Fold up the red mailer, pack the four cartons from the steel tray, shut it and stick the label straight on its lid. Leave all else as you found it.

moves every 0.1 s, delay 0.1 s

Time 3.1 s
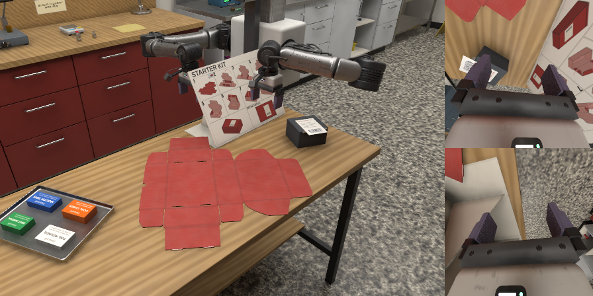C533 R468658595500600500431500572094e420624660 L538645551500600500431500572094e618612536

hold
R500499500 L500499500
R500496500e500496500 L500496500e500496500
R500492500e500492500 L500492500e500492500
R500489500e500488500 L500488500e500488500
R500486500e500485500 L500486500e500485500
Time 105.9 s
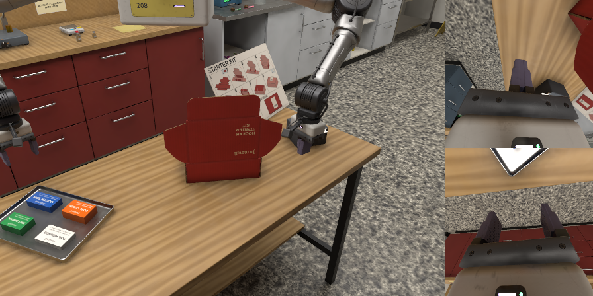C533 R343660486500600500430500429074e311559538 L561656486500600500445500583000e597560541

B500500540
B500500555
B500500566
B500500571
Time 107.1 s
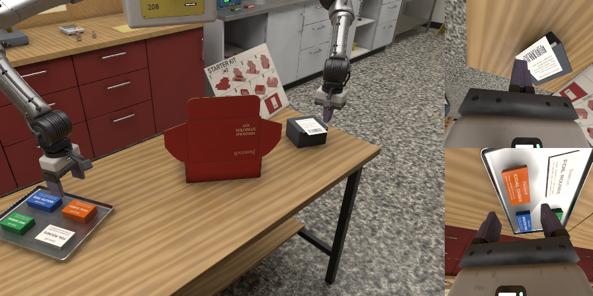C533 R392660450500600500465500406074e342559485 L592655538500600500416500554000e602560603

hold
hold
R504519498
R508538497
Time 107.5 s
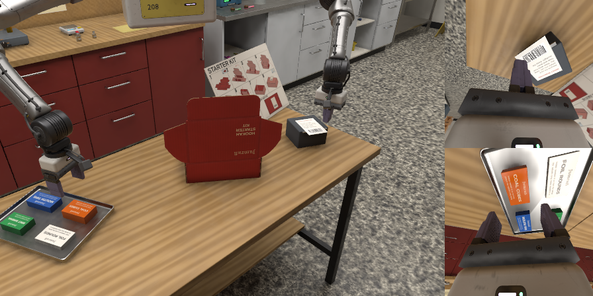C533 R392660450500600500465500407074e342559486 L592656538500600500416500554000e602560602

R510548498
R508545498
R503538499
R501530500e517518497
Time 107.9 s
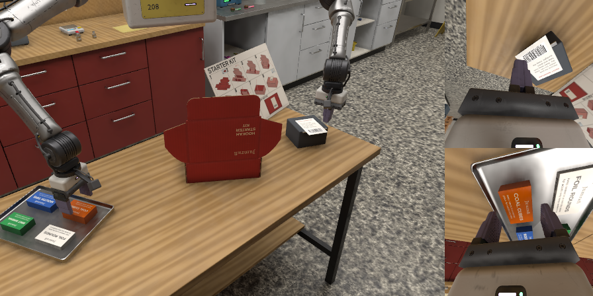C533 R395677449500600500465500406074e351570483 L592655538500600500416500554000e602560602

R500517500
hold
hold
R499500500500499500460
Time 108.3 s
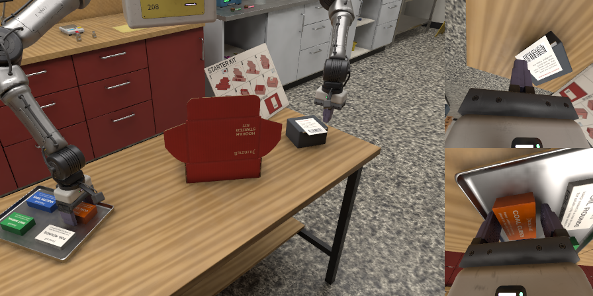C533 R395685449500600500465500407074e356575482 L592656538500600500416500554000e602560602

R500500500500499500460
R500500500500500500460
hold
R500500500500500500460
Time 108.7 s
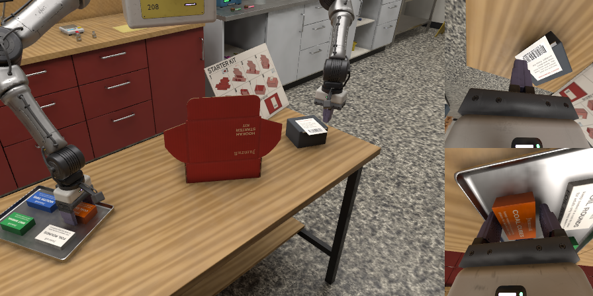C533 R395685449500600500465500406066e356575482 L592656538500600500416500554000e602560602

R500500500500500500460
R500500500500500500490
R500500500500500500490
R500497500500500500490
R500483500
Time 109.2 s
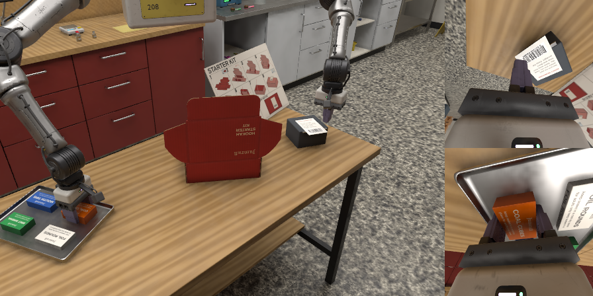C533 R395685449500600500465500406054e356575482 L592656538500600500416500554000e602560602

R500467499
R499461499
R500465500
R501479501
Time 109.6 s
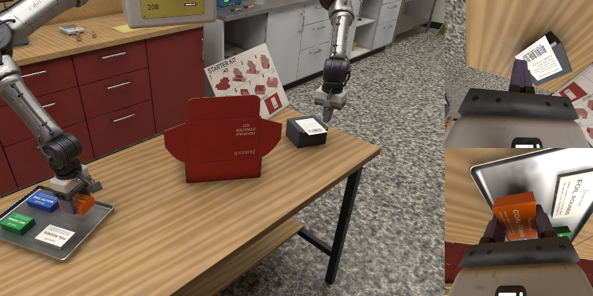C533 R395674449500600500465500406054e350568482 L592656538500600500416500554000e602560603

R501492500
hold
hold
R514486519
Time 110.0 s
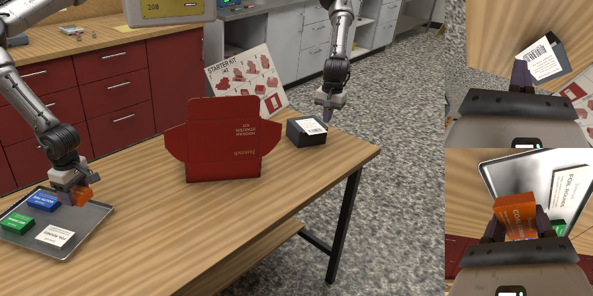C533 R395669449500600500465500406054e348565483 L592656538500600500416500554000e602560602

R529474539500499500500e494487500
R538475554500498500500
R539486558500496500500
R539495562501494500500
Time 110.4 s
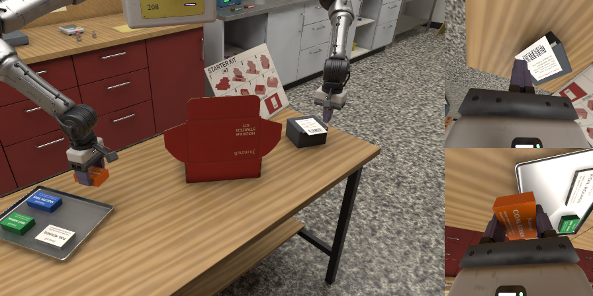C533 R407661465500600500467500406054e346562483 L592656538500600500416500554000e602560603

R540500563501493500500
R541503562500493500500e529522490
R544504558500492500500
R547504551500491500500
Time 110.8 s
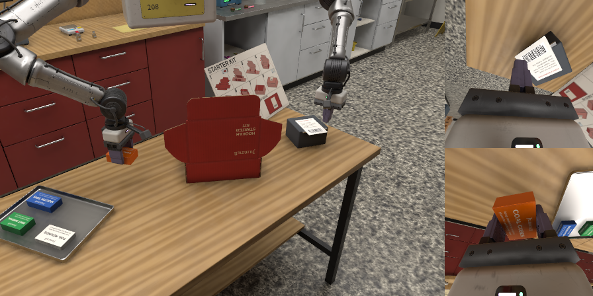C533 R424661490500600499476499403054e354569481 L592656538500600500416500554000e602560602

R551504544501491500500
R558501533501491500500e560524490
R564499523500490499500e567518490
R569498514500489499500e571513493
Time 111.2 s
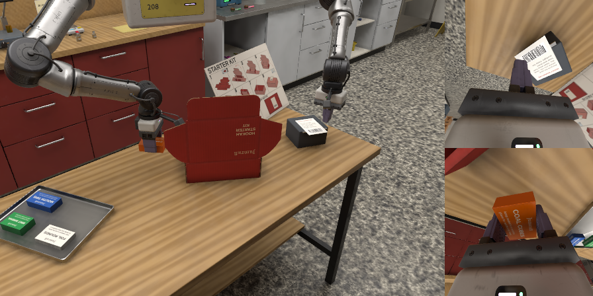C533 R446662506500600500489500401054e375581476 L592656538500600500416500554000e602560602

R572499509500489500500e572510498
R574499505500490500500e572506503
R574500503500491500500e569504508
R571500504500492499500e564504512
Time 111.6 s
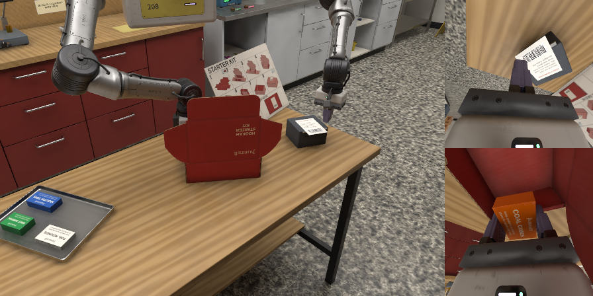C533 R475662510499600500504500400054e404585475 L592655538500600500416500554000e602560602

R567501506500493499500e560504517
R562502507500495499500e555504520
R556506507500497500500
R540521505
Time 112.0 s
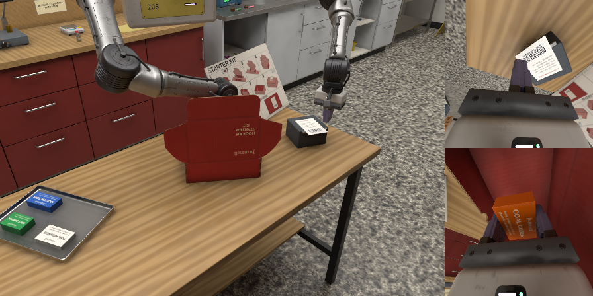C533 R502663512500600500513501401054e429587481 L592656538500600500416500554000e602560602

R522537503
R504547500
R496546499
R495535499
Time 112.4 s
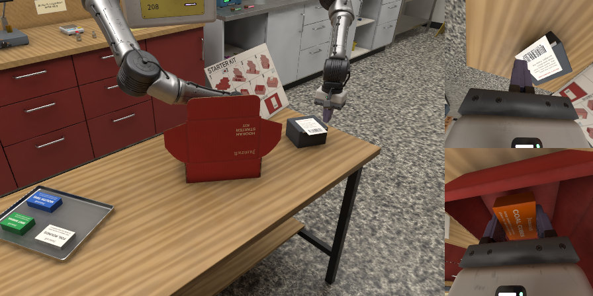C533 R511677513499600501513501401054e440594492 L592656538500600500416500554000e602560602

R497521500499499499517
R499509499e502501503
R499503499500500500500e502498500
hold
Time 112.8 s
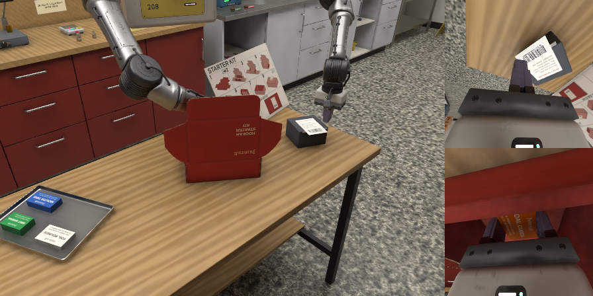C533 R510685513500600500514500401058e441598496 L592655538500600500416500554000e602560602

hold
hold
hold
hold
R503476500
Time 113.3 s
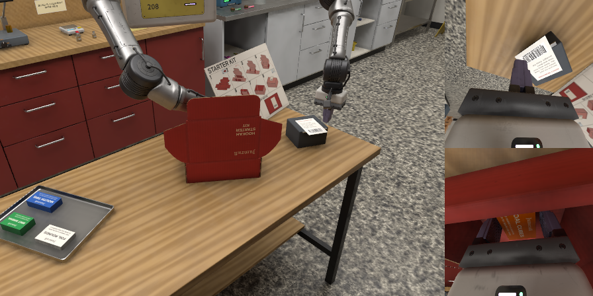C533 R510685513500600500513500401071e441598496 L592656538500600500416500554000e602560602

R504453500500500500503
R496444497
R480452496500500500505e480475470
R456468495500501500500e462480468
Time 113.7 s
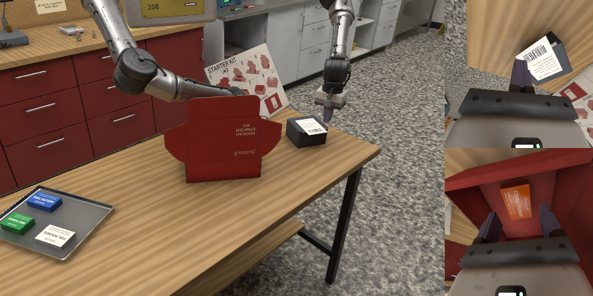C533 R509668513500600500513500401071e439592489 L592655538500600500416500554000e602560602

R437483493500502501500e446487470
R425493493500503501500e436493475
R423497496500503501500e434493480
R424500497501505500500e432494487
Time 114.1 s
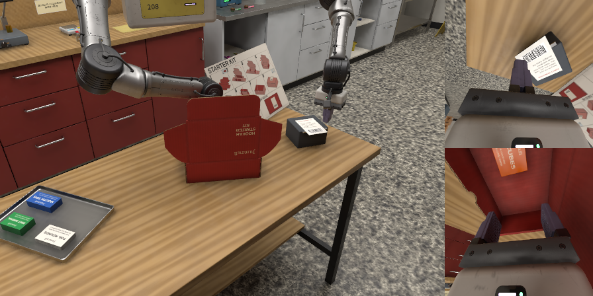C533 R484661510500600500511500401076e419585477 L592656538500600500416500554000e602560602

R426501497501506500500e431493493
R427502494500506501500e430491497
R429503490500506501500e431489502
R434503482500507500500e433484505
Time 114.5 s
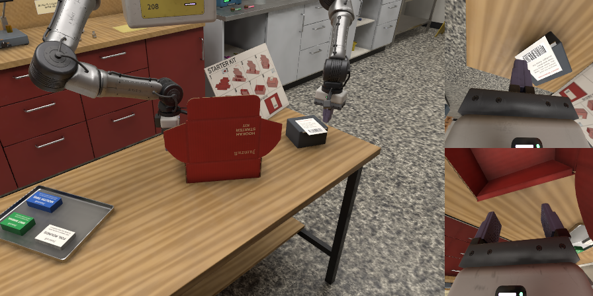C533 R454661509500600500503500400076e391582474 L592656538500600500416500554000e602560602

R439501474500507500500
R445500464500507501500
R450499456500508501500
R454498447500509500500
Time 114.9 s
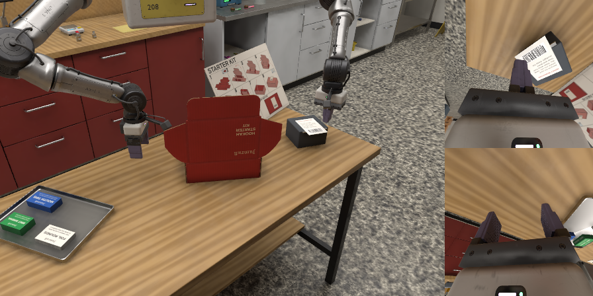C533 R429662497500600500493500400076e365574477 L592656538500600500416500554000e602560603

R457497442500510500500e466472509
R460497437500510500500
R463498435500509500500
R464499434500509500500
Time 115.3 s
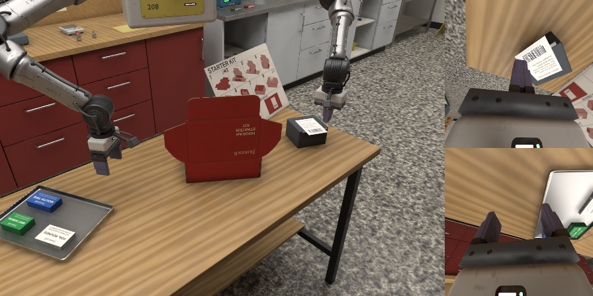C533 R412661473500600500479500402076e350564481 L592656538500600500416500554000e602560602

R465501436500508500500
R466503438499507500500
R467505442499505500500e507500495
R466510446500504501500
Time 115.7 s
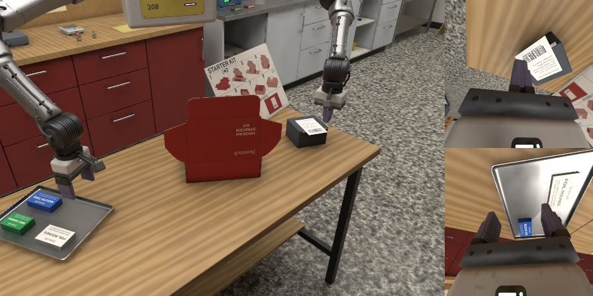C533 R397661447500600500469500405076e347561482 L592656538500600500416500554000e602560602

R468514450
R474514463500502500500
R483511476499501500500
R492506488
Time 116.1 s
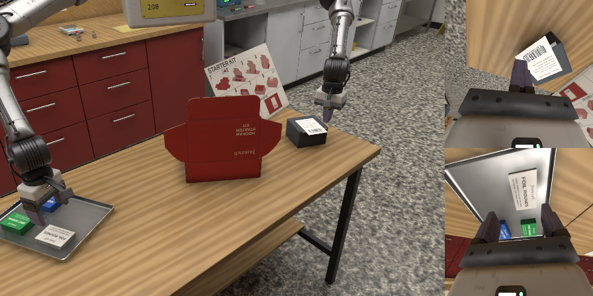C533 R385666429501600501465501406076e352565480 L592656538500600500416500554000e602560602

hold
R500500500
hold
R501503500
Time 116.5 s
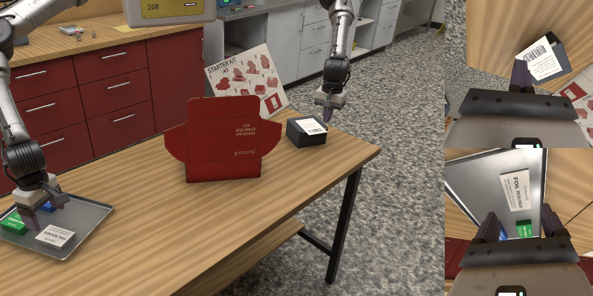C533 R384667427500600500465500406076e354566480 L592656538500600500416500554000e602560602

R506519498500501500500
R510535496
R509539498
R504532500
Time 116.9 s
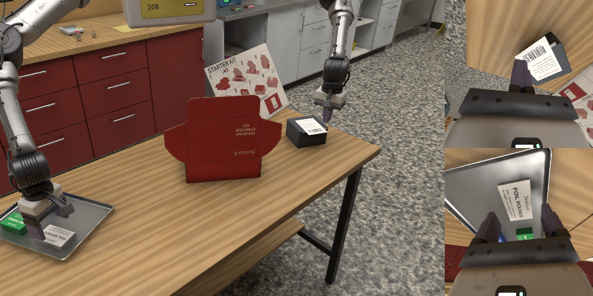C533 R386676426500600500464500407076e359572479 L592656538500600500416500554000e602560602

R500523500
R499515500
R500508500
hold
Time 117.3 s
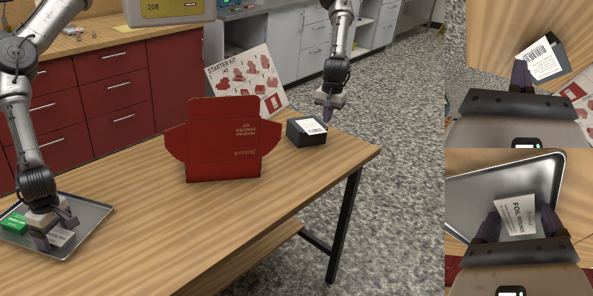C533 R387685426500600500464500407076e365581480 L592656538500600500416500554000e602560602

hold
R500500500500500500460
R500500500500500500460
R500500500500500500460e502497498
hold
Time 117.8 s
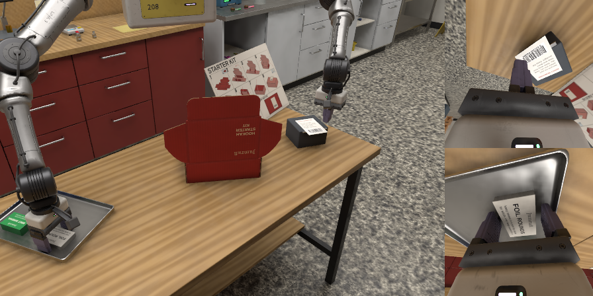C533 R387685426500600500464500407075e366582480 L592656538500600500416500554000e602560602

R500499499500500500460
R499500500500500500460
R499497500500500500490
R500483500500500500490
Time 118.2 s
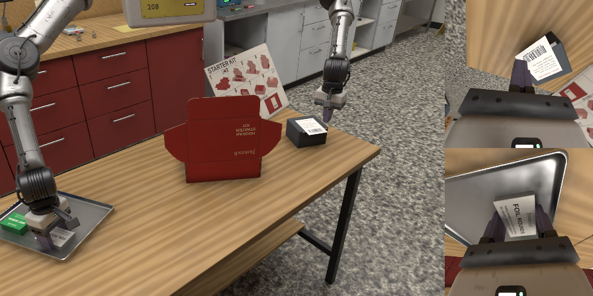C533 R387685426500600500464500407054e366581479 L592656538500600500416500554000e602560602

R500468500500500500490
R500460499
R500465499
R500479500
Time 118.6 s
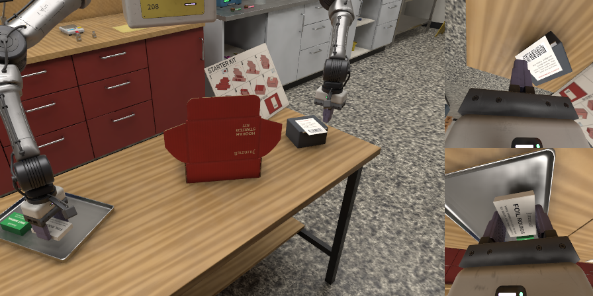C533 R387675426500600500464500407054e359572479 L592656538500600500416500554000e602560602

hold
hold
R501500500
hold
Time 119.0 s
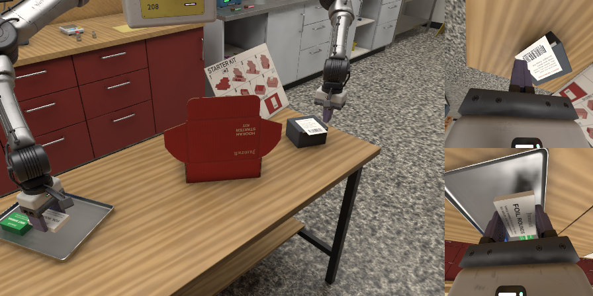C533 R387669426500600500464500407054e357569479 L592656538500600500416500554000e602560602

hold
hold
R513485520e489482500
R526472540500499500500
R532472554500498500500
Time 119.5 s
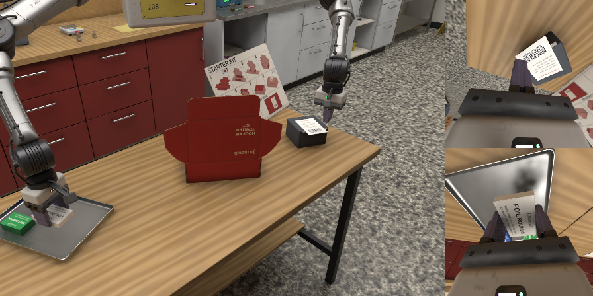C533 R390665431500600500465500407054e355566479 L592655538500600500416500554000e602560602

R532483560501497500500
R534491565501495500500
R534496567501493500500
R533500568501492500500e505505498
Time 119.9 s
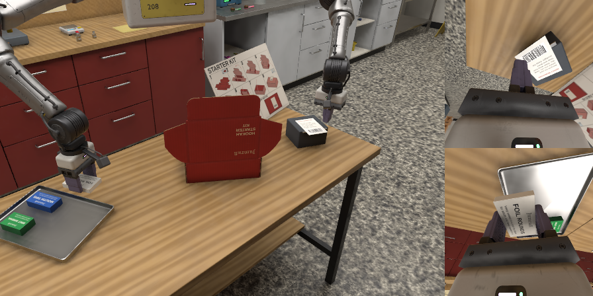C533 R404659455500600500470500405054e348559481 L592656538500600500416500554000e602560602

R534503568501490500500
R536505565500489500500
R538506563500489500500
R541506559500490500500
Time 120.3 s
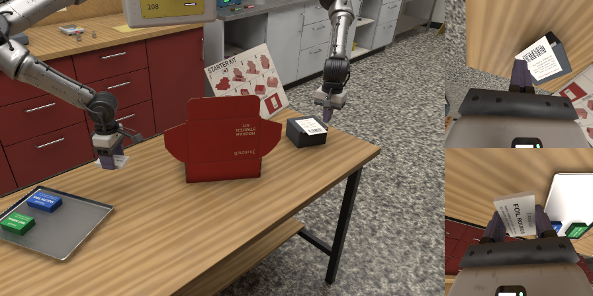C533 R418660482500600500484500401054e352563480 L592656538500600500416500554000e602560602

R545505553501490500500e543528489
R550503544501490500500e552526488
R555501534500491499500e559523489
R563500523500491499500e566519491
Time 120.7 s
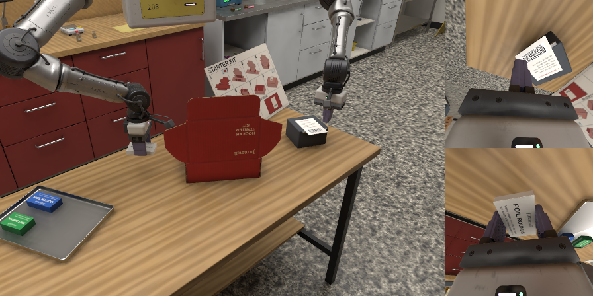C533 R437662502499600500498500400054e369574476 L592656538500600500416500554000e602560602

R570500512500491500500e570514493
R572500506500492500500e570510498
R569500505500494500500e566509503
R563502507500496500500e559509508
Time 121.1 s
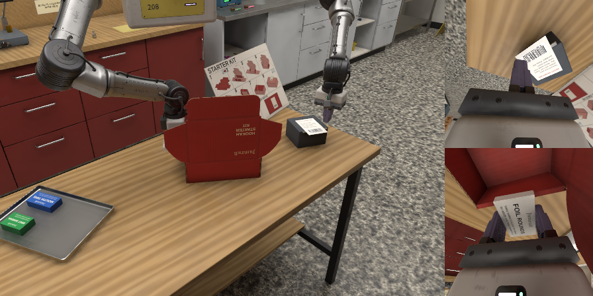C533 R465662507500600500509500400054e396581473 L592655538500600500416500554000e602560602

R557506508500497499500e552510512
R541521506500498499500e538515515
R522538503e522521517
R504548501
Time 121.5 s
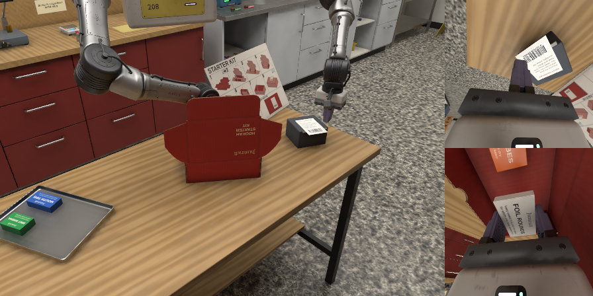C533 R486668510500600500513500401054e418585477 L592655538500600500416500554000e602560602

R496547499
R495536498
R497522499500500500518
R499509500
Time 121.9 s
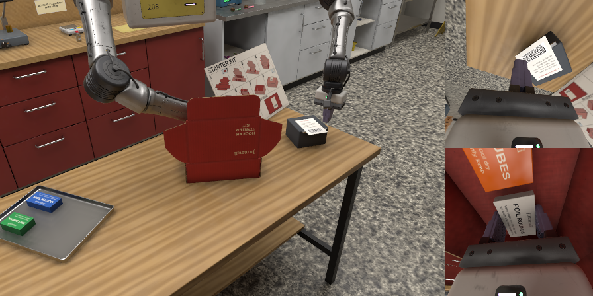C533 R486684510500600500513500401054e421595484 L592656538500600500416500554000e602560602

hold
hold
R500500500
hold
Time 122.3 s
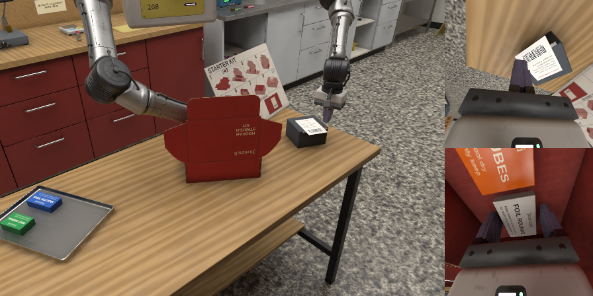C533 R485686510500600500513500401072e421596485 L592656538500600500416500554000e602560602

hold
hold
R503476500
R504452500e498474481
R497443498e491467476
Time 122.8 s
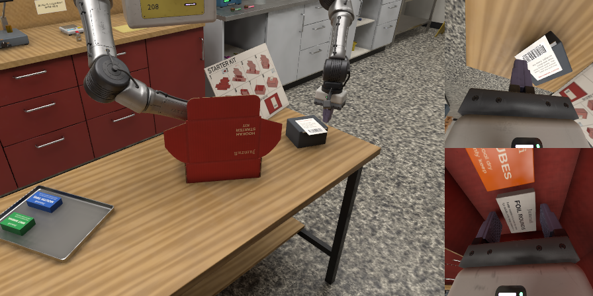C533 R486680510500600501513501401072e421595484 L592656538500600500416500554000e602560602

R482451496500500500497
R458467495500500500497
R437482492500501500500
R426494492500502501500e434486489
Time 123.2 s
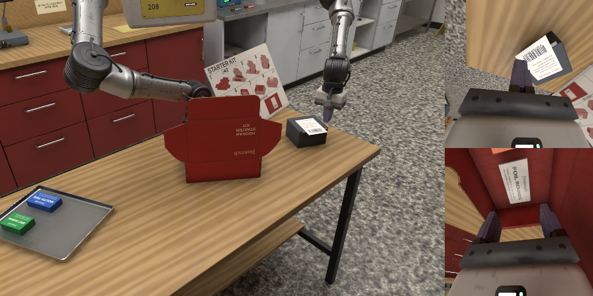C533 R476662509501600500513500401072e412583475 L592655538500600500416500554000e602560602

R426498494500503501500e433487495
R429501492500504501500e433487501
R431502488500505500500e432484506
R433502479500506500500e434479509
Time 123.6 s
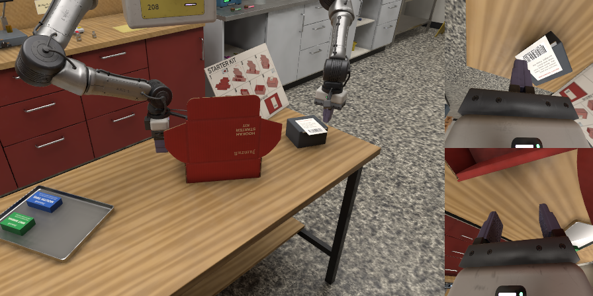C533 R446662505500600500508500400069e385578473 L592655538500600500416500554000e602560603

R436500472500506501500
R439499466500508501500
R441498461500509500500e438479526
R442498457500510500500
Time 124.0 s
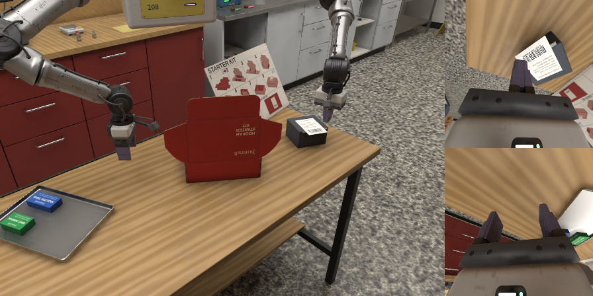C533 R420662494500600500498500400069e358569478 L592655538500600500416500554000e602560603

R442498455500511500500
R445498452500511500500
R445498451500511500500
R446499450500511500500
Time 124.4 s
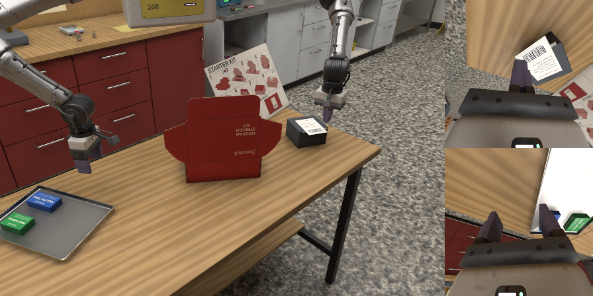C533 R396661475500600500483500401069e339560488 L592656538500600500416500554000e602560602

R447500451500510501500e488489509
R449502453500508501500e494492504
R450504455499507500500e498497501
R451508459499505500500
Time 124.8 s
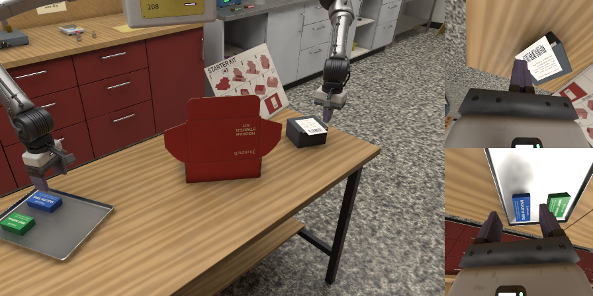C533 R375661455500600501471501404069e333556493 L592656538500600500416500554000e602560602

R453511462500504500500
R460513468
R469511475499502501500
R483507487499501501500
